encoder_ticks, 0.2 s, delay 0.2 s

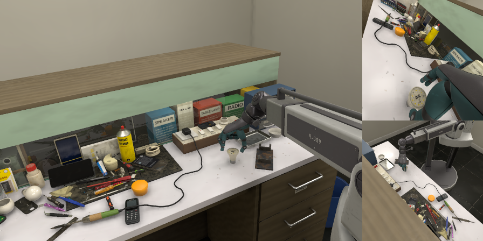R joints 62 82 100 37 -70 -70, 433 -472 71, 0 9 -100, 100 1 0, 65, tips 15 8 122, 23 88 123, 6 88 123, -9 31 77, -18 32 70. Torso joints 615. Camera 278 444 653, 34 -84 -43, -94 -34 -8
2749,2975,100,2467,1246,1257,65,15,8,122,23,88,123,6,88,123,-9,31,77,-18,32,70,615

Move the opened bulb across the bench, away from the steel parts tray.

2749,2960,102,2470,1260,1246,67,15,6,122,24,88,123,6,88,123,-9,32,78,-18,32,70,615
